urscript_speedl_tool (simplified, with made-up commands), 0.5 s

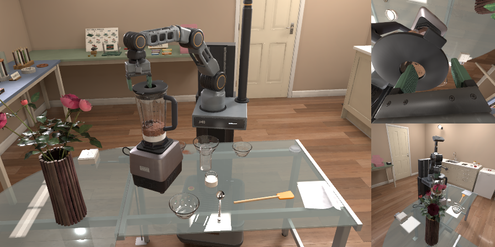R -209 414 1195, 0 100 1, -93 0 -36, 72. Base. Camera 927, -1 45 89, 100 3 0

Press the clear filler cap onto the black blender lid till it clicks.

speedl(in_tool([0.048, -0.164, -0.026, -0.24, -0.06, -0.39]), a=5)
rq_move(27)
set_base([0.000, 0.000, 0.000])
